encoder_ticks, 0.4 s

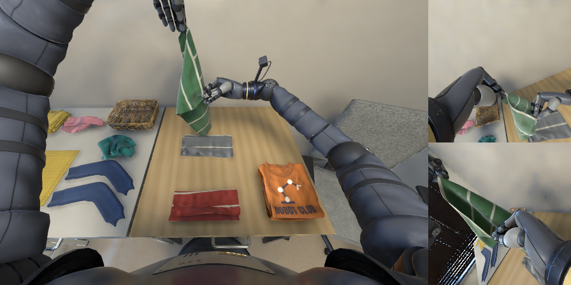R joints 60 28 -56 77 133 -49 15, 572 34 1103, -52 84 -12, 85 53 0, 0, tips 14 44 125, 23 48 125, 4 51 126, -12 47 122, -28 49 109. L joints 102 24 -58 90 58 -101 62, 600 82 1292, 19 -12 -97, -98 -10 -18, 0, tips 14 -42 125, 17 -52 126, 3 -48 124, -13 -47 122, -27 -49 110. Torso joints 703. Base. Head 0 52. Camera 126 0 1407, 61 0 -79, 0 -100 0
2736,2366,1406,2925,3562,1494,2218,0,14,44,125,23,48,125,4,51,126,-12,47,122,-28,49,109,3207,2319,1384,3071,2707,899,2753,0,14,-42,125,17,-52,126,3,-48,124,-13,-47,122,-27,-49,110,703,0,0,2048,2049,2640

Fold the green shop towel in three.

2783,2414,1376,2971,3498,1516,2257,0,18,64,116,20,38,121,5,44,123,-12,47,122,-28,49,109,3202,2333,1392,3076,2717,908,2731,0,18,-64,115,19,-37,120,5,-44,122,-13,-47,122,-27,-49,110,703,0,0,2048,2047,2640
